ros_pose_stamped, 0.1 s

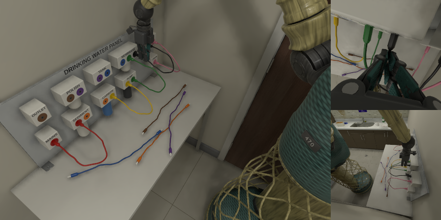R 585 -674 307, 2 -4 -100, -70 -72 1, 5. Base. Camera 683 231 867, -17 -67 -72, -98 20 4
pose: {position: {x: 0.5846, y: -0.6742, z: 0.3068}, orientation: {x: 0.926, y: -0.377, z: 0.017, w: 0.013}}
gripper: {position: 0.0051}
base: {forward: 0.0000, left: 0.0000, turn_left: 0.000}

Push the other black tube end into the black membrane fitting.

pose: {position: {x: 0.5869, y: -0.6768, z: 0.3052}, orientation: {x: 0.926, y: -0.377, z: 0.017, w: 0.014}}
gripper: {position: 0.0002}
base: {forward: 0.0003, left: 0.0000, turn_left: 0.000}
